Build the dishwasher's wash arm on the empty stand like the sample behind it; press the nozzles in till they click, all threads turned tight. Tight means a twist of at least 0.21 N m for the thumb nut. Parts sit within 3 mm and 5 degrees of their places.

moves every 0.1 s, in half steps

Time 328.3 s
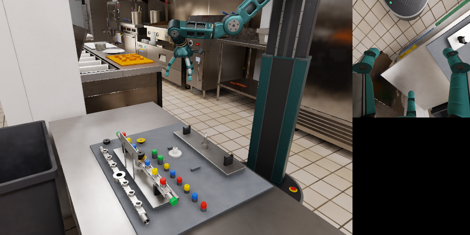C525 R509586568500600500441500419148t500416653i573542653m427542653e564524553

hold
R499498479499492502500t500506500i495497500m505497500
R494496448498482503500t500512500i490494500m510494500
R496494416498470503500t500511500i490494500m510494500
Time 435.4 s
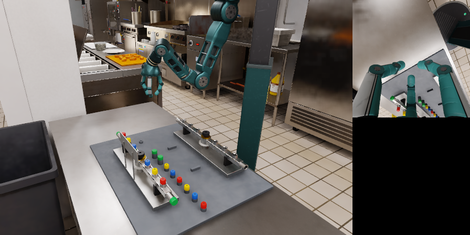C525 R469606547500600500584500445033t500475652i522513653m479512652e529591558

B500500485
B500500486
B500500487
B500500488
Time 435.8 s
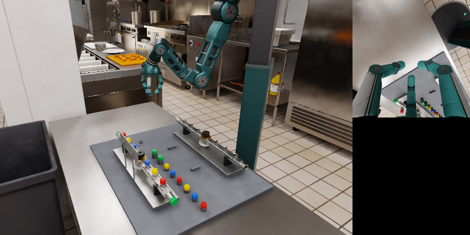C525 R468606551500600500581500442033t500475652i522513653m479512652e529591560

B500500489
B500500490
B500500491
B500500493
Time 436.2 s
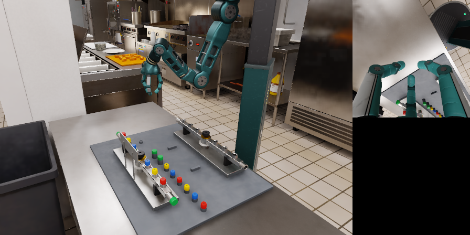C525 R468606554500600500580500439033t500475652i522513653m479512652e529591562

B500500494
B500500495
hold
hold
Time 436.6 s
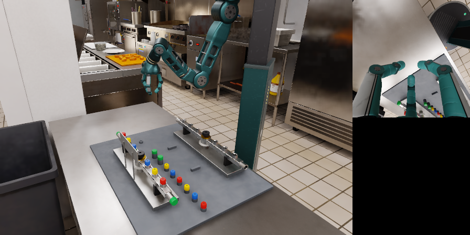C525 R468606556500600500579500438033t500475652i522513653m479512652e529591562

hold
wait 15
E504500
E524500
E555500
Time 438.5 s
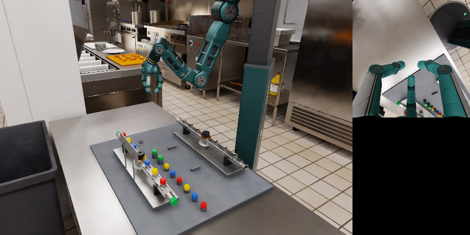C525 R468606556500600500579500438033t500475652i522513653m479512652e529591562

E585500
E599500
E592500
E565500
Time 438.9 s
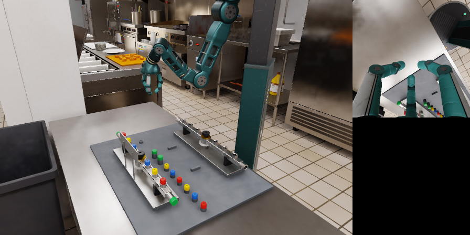C525 R468606556500600500579500438033t500475652i522513653m479512652e529591562

hold
hold
hold
hold
hold
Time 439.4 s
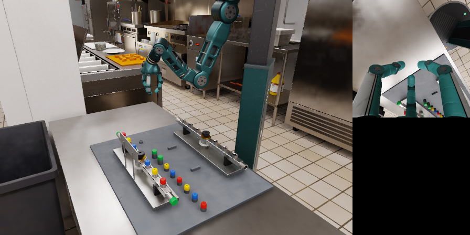C525 R468606556500600500579500438033t500475652i522513653m479512652e529591562

hold
hold
B497500496
B490500485
B482500471
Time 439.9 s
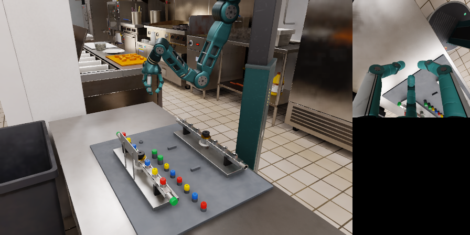C525 R470606558500600500577500436033t500475652i522513653m479512652e530591562

B474501457
R506498501 B467502446
B461502438
B457503433
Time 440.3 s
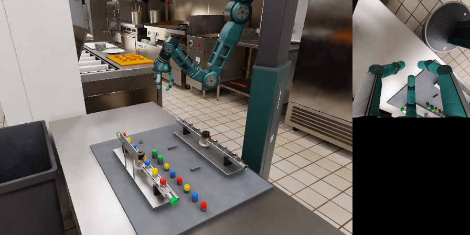C525 R484606568500600500565500424033t500475652i522513653m479512652e543591562

B454503428
R500498500 B453503427
B454503429
B457503432
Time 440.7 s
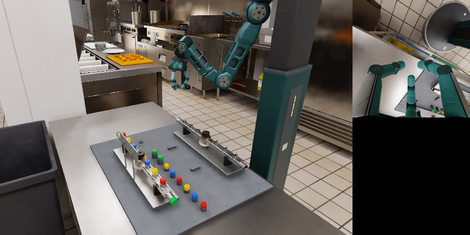C525 R505605578500600500546500411033t500475652i522513653m479512652e560591559

R497502501 B461502439
B467502449
B474501458
R497502501 B481501470
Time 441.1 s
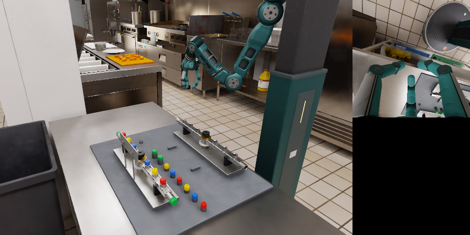C525 R518605581500600500534500406033t500475652i522513653m479512652e573591554

B489501484
R498500499 B497501497
B501501506
B501501513
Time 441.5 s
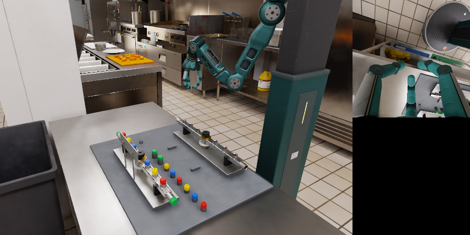C525 R520605580500600500532500405033t500475652i522513653m479512652e574591552

B500501519
R501500498 B500501526
R499500497 B500501532
B499501539
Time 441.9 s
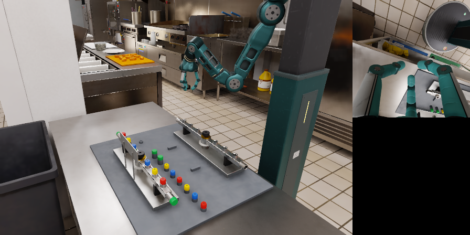C525 R516606572500600500540500408033t500475652i522513653m479512652e573591549

B499501545
B500501550
B500501555
R501500498 B500501560
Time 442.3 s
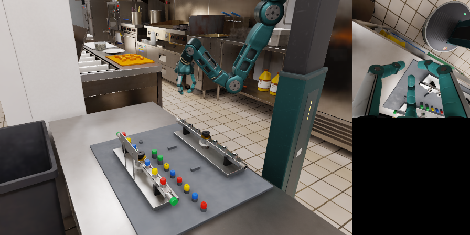C525 R510606555500600500554500416033t500475652i522513653m479512652e570591543

B500501566
B500501570
B500501572
B499501575
